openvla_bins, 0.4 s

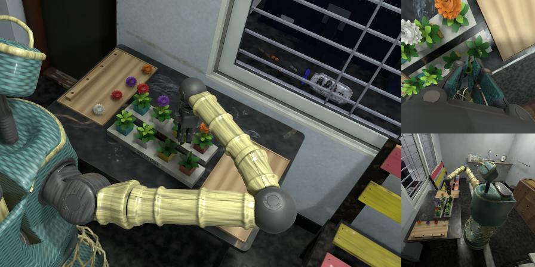R -57 7 1555, -14 62 77, 19 78 -60, 12. Base. Camera 1428, 15 -62 -77

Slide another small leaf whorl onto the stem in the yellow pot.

120 121 133 128 128 128 16 128 128 128
